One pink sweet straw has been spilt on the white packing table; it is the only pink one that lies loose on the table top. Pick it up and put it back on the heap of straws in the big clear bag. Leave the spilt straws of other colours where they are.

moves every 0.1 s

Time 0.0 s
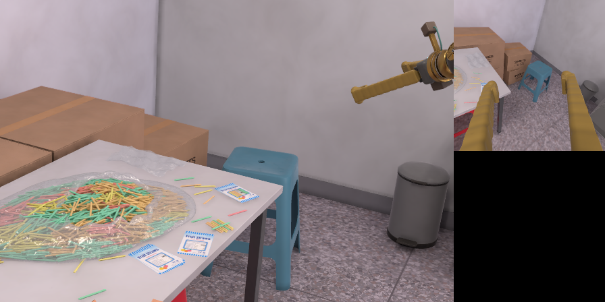C521 R601607655469542585582467547140

hold
R497502501499499499500
R491506501497497497488
R484511502495495495500
R477514504494493494479
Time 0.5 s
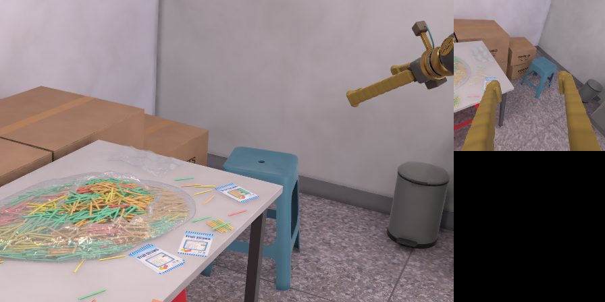C521 R596610656466548581577465553125

R471519504492491493500
R465523504490489491481
R463524505489488491500
R462525505489488491480
R460526504489487492500
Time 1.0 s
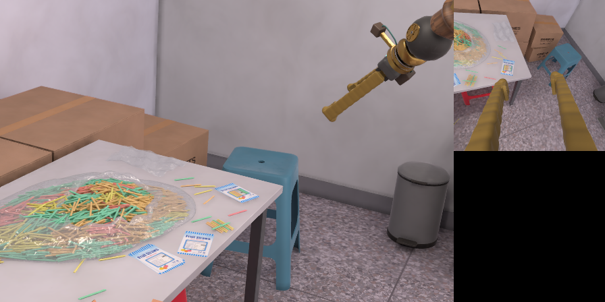C521 R577624660461568562558466574092

R459527503489486493482
R458528504490486493500
R458529505490486494479
R459532505489486495500
R460534505489487496483
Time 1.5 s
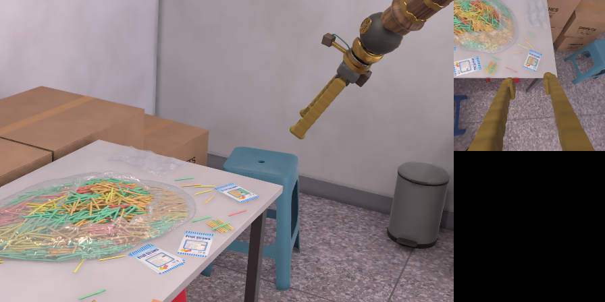C521 R555642663459584536533477592064

R461535505490488496500
R462536505492488497480
R463538505493490498500
R465539506494492498483
R468541505495495498500
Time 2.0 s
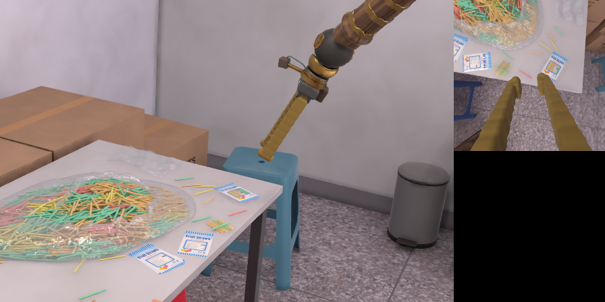C521 R534663666460590515514490598033

R470543504496497498479
R473544504497497498500
R476546505497497498500
R481545503497498499500
R486541502497499499500
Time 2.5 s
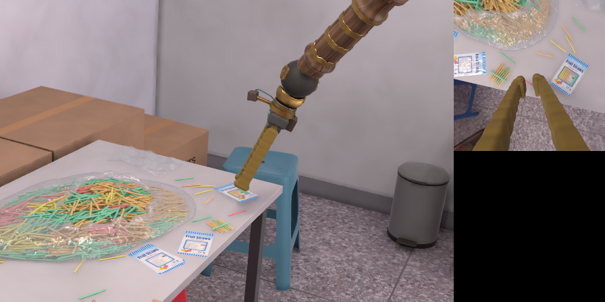C521 R521688669464593507509497600016

R492534501497500498500
R496527500498500498500
R498519501499500499500
R499513501499500500500
R500507500
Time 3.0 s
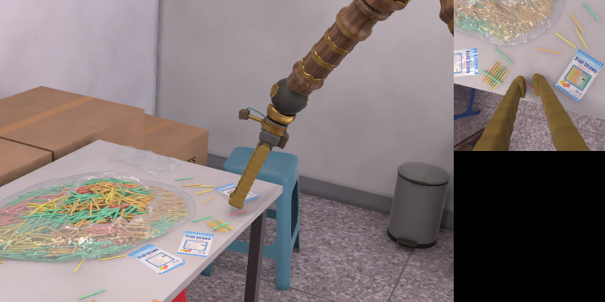C521 R519700669466594503509500600016

hold
R500500500
R500500500
hold
R499501499
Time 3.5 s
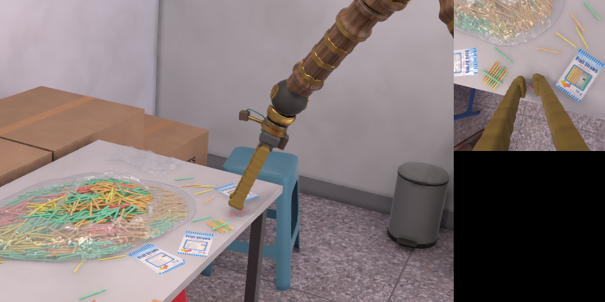C521 R519701669466594503509500600016

R497505499
R497508499
R499508499500501500500
R500507500
R500507500
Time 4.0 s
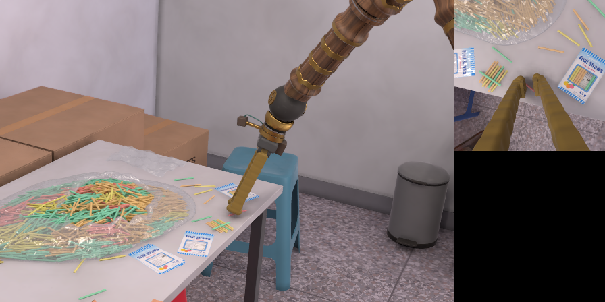C521 R518705669466594503510500600016

R500506500500505500500
R500503501500512500500
R500500501500516500500
R500500501500517500500
R500500501500517500500
